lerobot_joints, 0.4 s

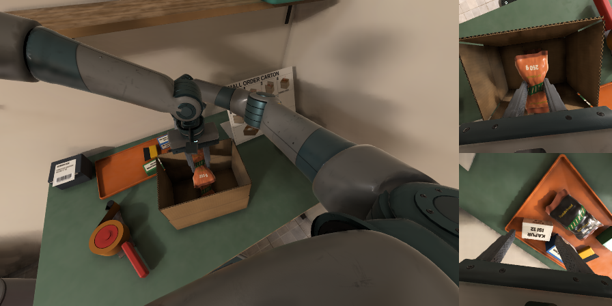R joints 72 10 -75 51 69 -73 -3, 809 -53 872, 18 16 -97, -66 75 0, 97. L joints 111 4 -115 113 102 -62 97, 454 -55 1005, 0 1 -100, 7 100 1, 38. Torso joints 765. Base. Head -22 52. Camera 126 -29 1483, 57 -23 -79, -37 -93 0
{"right_j1.pos": 71.6, "right_j2.pos": 9.8, "right_j3.pos": -74.7, "right_j4.pos": 50.6, "right_j5.pos": 69.1, "right_j6.pos": -73.4, "right_j7.pos": -2.6, "right_grip.pos": 76, "left_j1.pos": 111.1, "left_j2.pos": 4.2, "left_j3.pos": -115.1, "left_j4.pos": 113.2, "left_j5.pos": 102.0, "left_j6.pos": -61.7, "left_j7.pos": 97.5, "left_grip.pos": 30, "t1.pos": 765.2, "forward.pos": 0.0, "left.pos": 0.0, "turn_left.pos": 0.0, "pan.pos": -22.0, "tilt.pos": 51.9}

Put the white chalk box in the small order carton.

{"right_j1.pos": 68.7, "right_j2.pos": 7.6, "right_j3.pos": -75.3, "right_j4.pos": 44.9, "right_j5.pos": 68.2, "right_j6.pos": -68.8, "right_j7.pos": -6.7, "right_grip.pos": 76, "left_j1.pos": 101.1, "left_j2.pos": 0.5, "left_j3.pos": -124.0, "left_j4.pos": 110.2, "left_j5.pos": 88.9, "left_j6.pos": -55.0, "left_j7.pos": 102.6, "left_grip.pos": 27, "t1.pos": 766.0, "forward.pos": 0.2, "left.pos": 0.0, "turn_left.pos": 0.0, "pan.pos": -21.9, "tilt.pos": 51.9}
